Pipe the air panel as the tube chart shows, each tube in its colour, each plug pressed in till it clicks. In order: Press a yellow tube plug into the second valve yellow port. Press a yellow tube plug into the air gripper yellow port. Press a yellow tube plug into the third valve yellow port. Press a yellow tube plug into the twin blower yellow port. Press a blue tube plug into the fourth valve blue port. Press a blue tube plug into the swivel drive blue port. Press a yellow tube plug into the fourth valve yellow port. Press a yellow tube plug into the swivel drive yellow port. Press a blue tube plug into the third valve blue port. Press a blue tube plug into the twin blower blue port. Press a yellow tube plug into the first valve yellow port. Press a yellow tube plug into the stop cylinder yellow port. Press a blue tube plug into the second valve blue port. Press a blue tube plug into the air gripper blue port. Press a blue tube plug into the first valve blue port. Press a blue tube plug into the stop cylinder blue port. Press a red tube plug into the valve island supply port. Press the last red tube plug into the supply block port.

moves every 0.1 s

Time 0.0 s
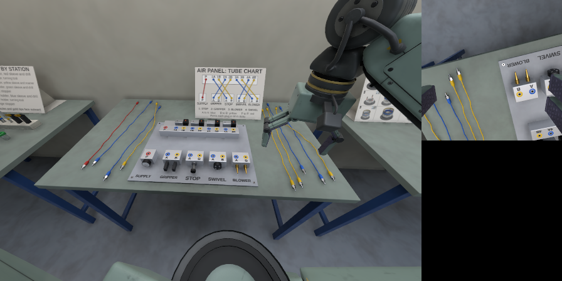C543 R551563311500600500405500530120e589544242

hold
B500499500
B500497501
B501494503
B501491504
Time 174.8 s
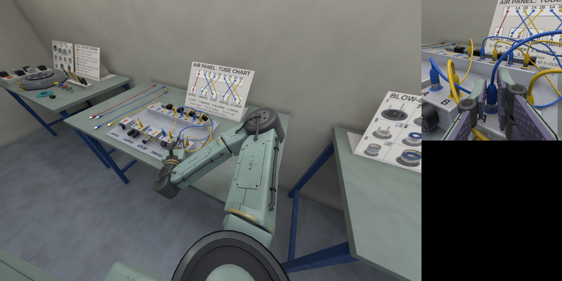C543 R463612371500506600600497500012e539563330

hold
hold
hold
R500500500500500500500
R500499500499500500500
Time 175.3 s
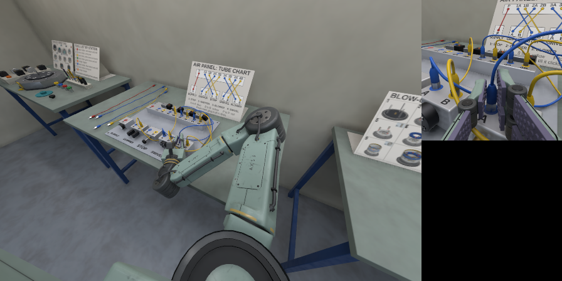C543 R463612371500508600600497500012e539562329

R500498500
R500497500
hold
hold
hold
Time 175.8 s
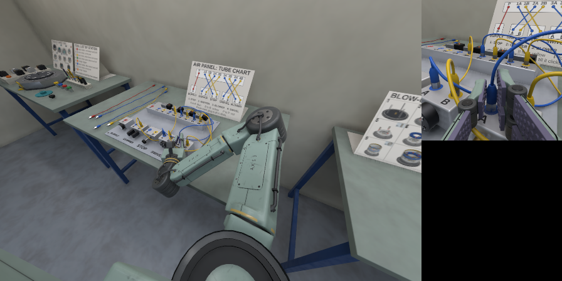C543 R463612371500509600600497501012e540562329

R500499499501500500515
R500499499501500500509
hold
hold
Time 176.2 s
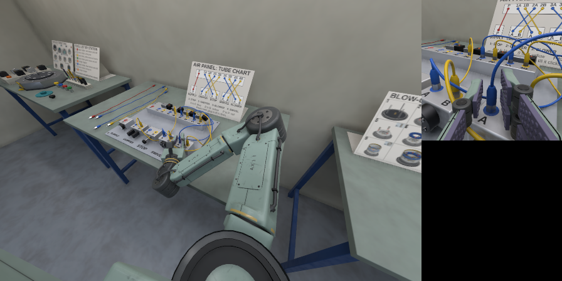C543 R463612371500509600600497501021e539562329

hold
R501500498
R501497495499500500500
R500494490497500500500
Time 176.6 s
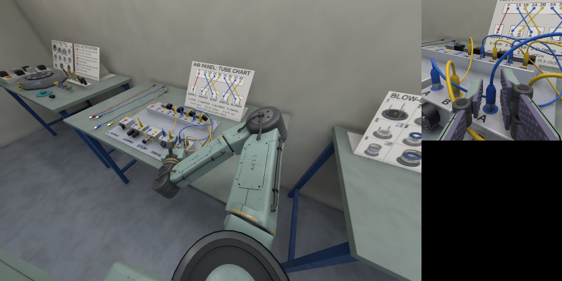C543 R463611369500510600600497501021e540562329

R500491486494500500500
R500486482488500500500
R500480479481500500505
R500473478475500498500
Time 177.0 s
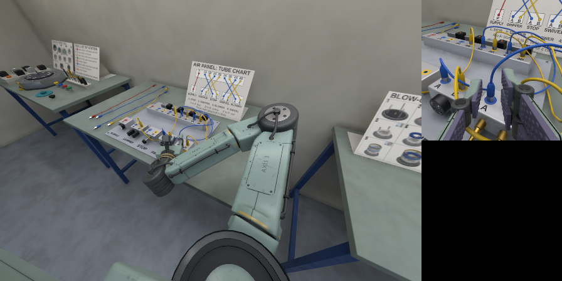C543 R463604361500531595600497501026e545557325

R500467479471499497500
R504464483472499495500
R510465486474498494500
R523468489475497493500
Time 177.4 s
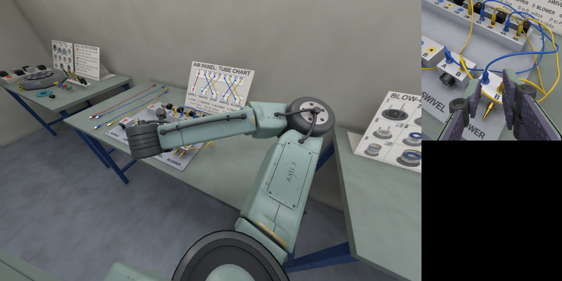C543 R466589354502566575599490506026e554549318

R536472491474496492500
R547481493474495493500
R554489495475495493500e534503469
R560494497474495493500e531497466
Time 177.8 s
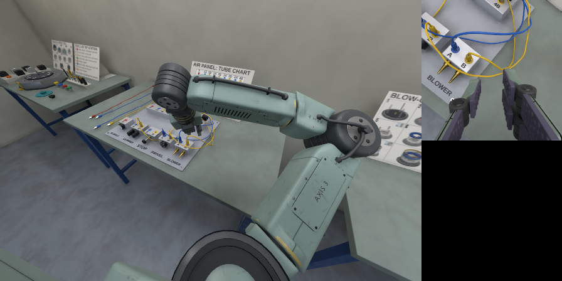C543 R487582350505588546597484519026e568550306

R563494497473494494500e526491465
R564493497473494495500e520490468
R563493497474494496500e513488474
R555494497477495496500e507486480
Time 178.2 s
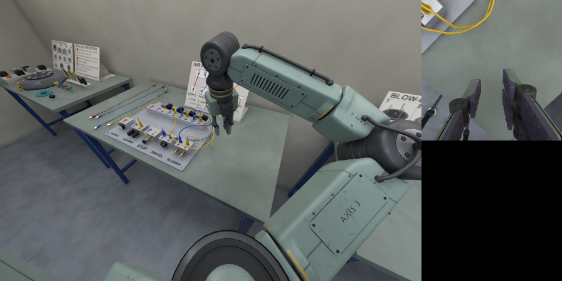C543 R513578349508599510594489533026e577546292

R545496497481496497500e503491489
R532498498487497498500e501498497
R522499500491498498500
R511499500
